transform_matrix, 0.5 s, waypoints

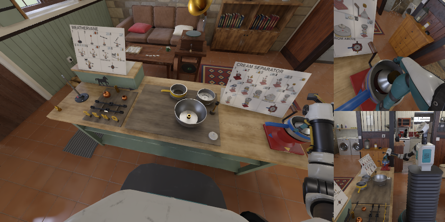R 480 -639 151, 0 7 -100, 50 -86 -6, 96, tips 16 -23 117, 21 117 117, 4 116 121, -12 111 120, -28 109 99. Base. Camera 84 6 677, 59 11 -80, 17 -99 -1
matrix: 0.865 0.502 0.004 0.480 0.500 -0.863 0.070 -0.639 0.038 -0.059 -0.998 0.151; gripper: 0.096; thumb: 0.016 -0.023 0.117; index: 0.021 0.117 0.117; middle: 0.004 0.116 0.121; ring: -0.012 0.111 0.120; little: -0.028 0.109 0.099
base: 0.000 0.000 0.000

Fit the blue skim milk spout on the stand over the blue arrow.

matrix: 0.865 0.502 0.009 0.479 0.500 -0.863 0.074 -0.639 0.044 -0.059 -0.997 0.139; thumb: 0.012 -0.006 0.122; index: 0.020 0.109 0.120; middle: 0.005 0.103 0.123; ring: -0.011 0.103 0.122
